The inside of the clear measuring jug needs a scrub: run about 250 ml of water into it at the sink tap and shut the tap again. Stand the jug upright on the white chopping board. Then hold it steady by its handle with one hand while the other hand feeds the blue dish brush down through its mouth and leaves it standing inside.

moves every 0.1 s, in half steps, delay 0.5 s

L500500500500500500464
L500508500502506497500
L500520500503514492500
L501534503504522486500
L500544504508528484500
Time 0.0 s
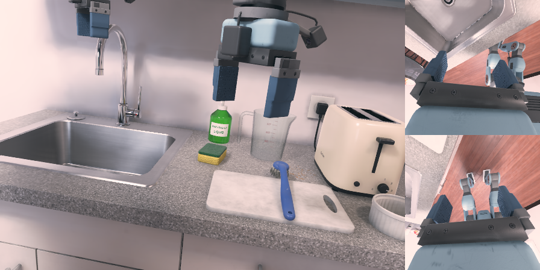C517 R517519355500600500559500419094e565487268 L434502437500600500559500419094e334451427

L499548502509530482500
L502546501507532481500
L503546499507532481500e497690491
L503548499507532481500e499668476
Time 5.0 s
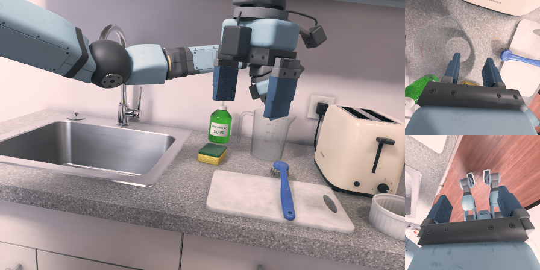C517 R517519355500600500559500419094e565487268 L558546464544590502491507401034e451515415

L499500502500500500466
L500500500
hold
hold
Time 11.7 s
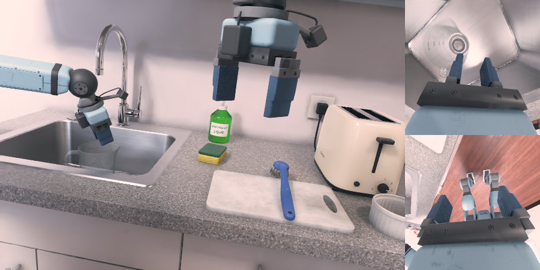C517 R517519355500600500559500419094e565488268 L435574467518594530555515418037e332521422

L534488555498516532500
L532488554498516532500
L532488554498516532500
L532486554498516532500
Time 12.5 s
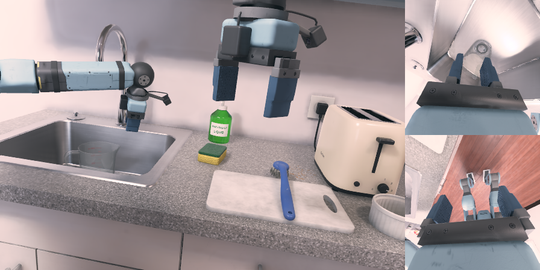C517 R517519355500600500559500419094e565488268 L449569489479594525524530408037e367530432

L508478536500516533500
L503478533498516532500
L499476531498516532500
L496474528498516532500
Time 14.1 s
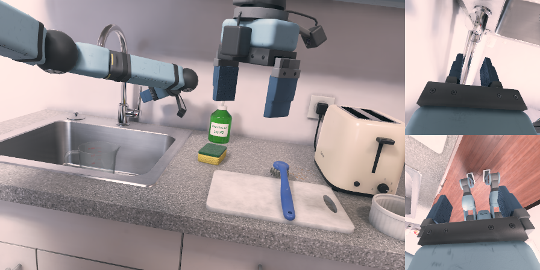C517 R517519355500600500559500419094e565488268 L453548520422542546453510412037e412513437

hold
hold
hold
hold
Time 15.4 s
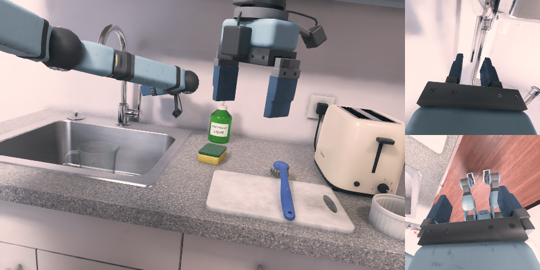C517 R517519355500600500559500419094e565488268 L453544524419530551446500416037e415511437

L465512521
L476508515
L487504509
hold
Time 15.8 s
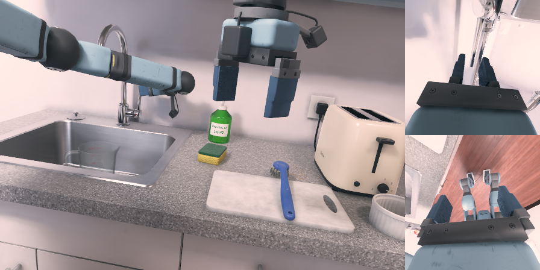C517 R517519355500600500559500419094e565488268 L447546527420530552446500416030e412511437

hold
L500500500500500500470
L500500500
hold
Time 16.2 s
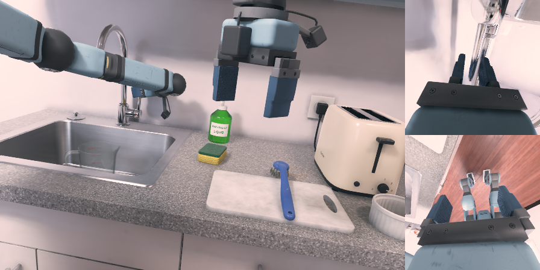C517 R517519355500600500559500419094e565488268 L442548531420530552446500416030e410512438

hold
hold
hold
L500500500506500499500
L499500490518500497500
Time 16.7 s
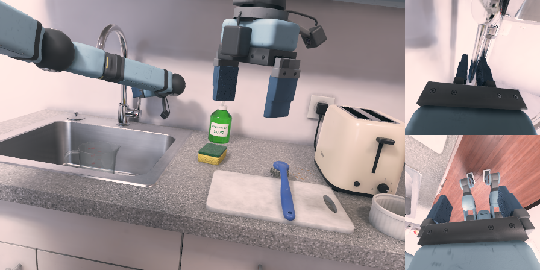C517 R517519355500600500559500419094e565488268 L442548531420530552446500416012e410512438

L499500480532500494500
L496500476540500493500
L497502475540500493500e466504504
L497504475540500493500
L498506477538500493500
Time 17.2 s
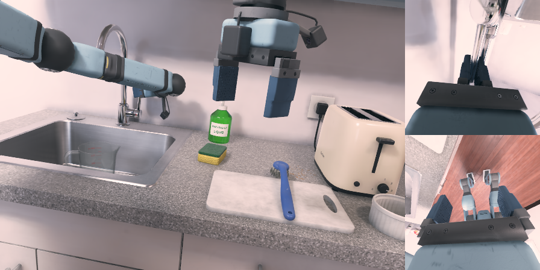C517 R517519355500600500559500419094e565488268 L442548530420529552446500416011e409512438

L500504486525500495500
hold
hold
hold
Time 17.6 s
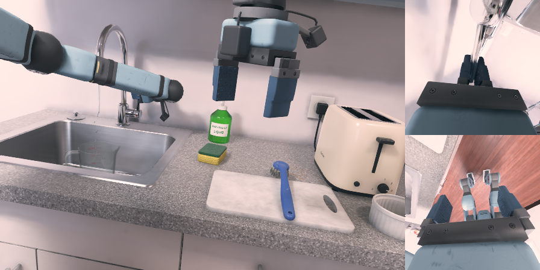C517 R517519355500600500559500419094e565488268 L441548525421517558446526420011e400514439

hold
hold
hold
hold
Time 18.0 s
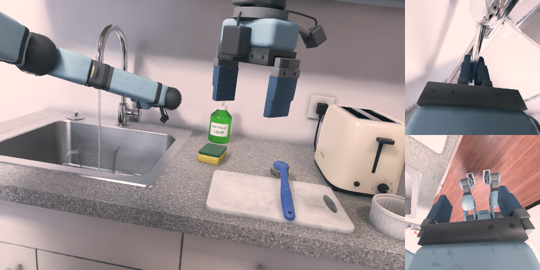C517 R517519355500600500559500419094e565488268 L440549522421511560447537424011e399515439

hold
hold
hold
hold
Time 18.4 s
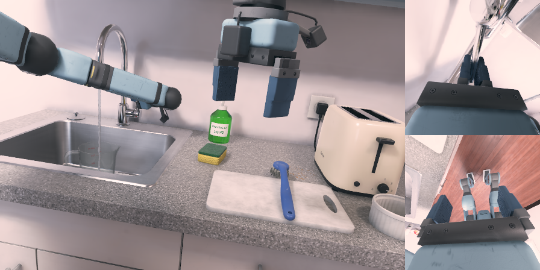C517 R517519355500600500559500419094e565488268 L440549522421510560447537424011e399515439

hold
hold
hold
hold
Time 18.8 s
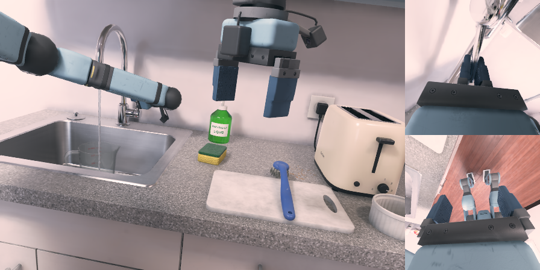C517 R517519355500600500559500419094e565488268 L440549522421510560447537424011e399515439

hold
hold
hold
hold
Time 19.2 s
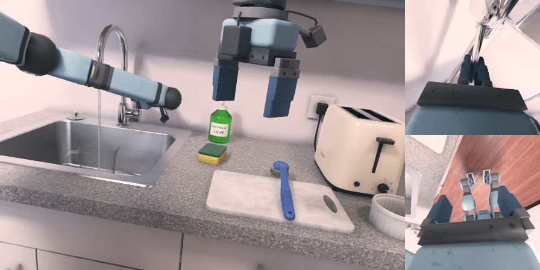C517 R517519355500600500559500419094e565488268 L440549522421510560447538424011e399515439

hold
hold
hold
hold
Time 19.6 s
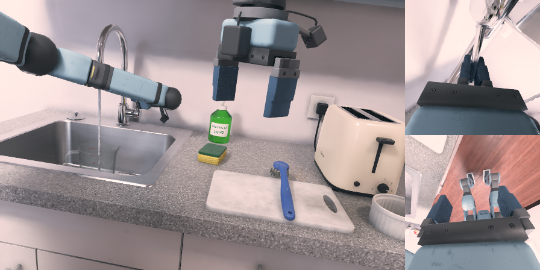C517 R517519355500600500559500419094e565488268 L440549522421510560447538424011e399515439

hold
hold
hold
hold
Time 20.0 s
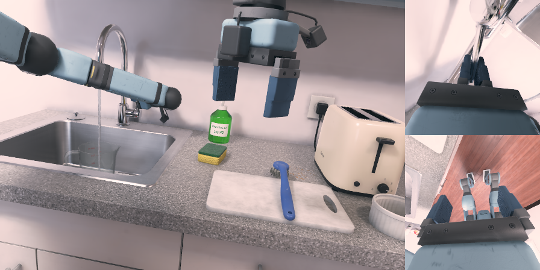C517 R517519355500600500559500419094e565488268 L440549522421510560447538424011e399515439

hold
hold
hold
hold
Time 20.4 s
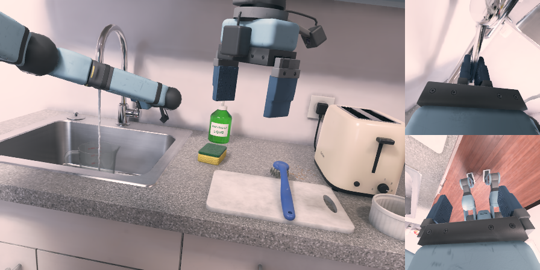C517 R517519355500600500559500419094e565488268 L440549522421510560447538424011e399515439

hold
hold
hold
hold
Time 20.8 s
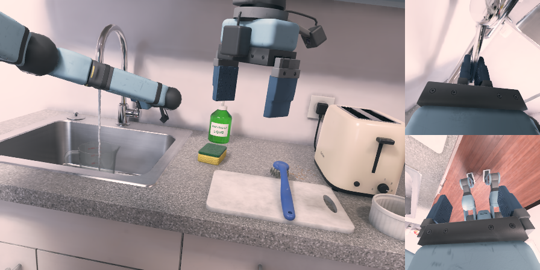C517 R517519355500600500559500419094e565488268 L440549522421510560447538424011e399515439

L502500501500502500500
L502496511487502501500
L505494522472500503500
L506494528463500505500
